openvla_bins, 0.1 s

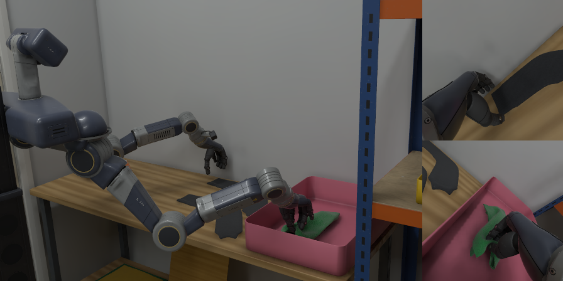R 244 252 1514, 16 90 40, 57 -41 71, 2, tips 9 34 124, 21 49 125, 1 53 127, -13 47 122, -28 88 110. L 17 109 1992, 5 96 28, -71 23 -66, 64, tips 15 -7 125, 21 -86 125, 4 -86 126, -13 -86 122, -28 -89 109. Base. Camera 1522, -5 -96 -28

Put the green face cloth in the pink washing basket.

126 135 126 124 127 131 0 128 128 128 128 128 128 128 128 128 128 128 128 128 128 128 128 128 128 128 128 128 171 128 128 128 128 128 128 128 128 128 128 128 128 128 128 128 128 128 128
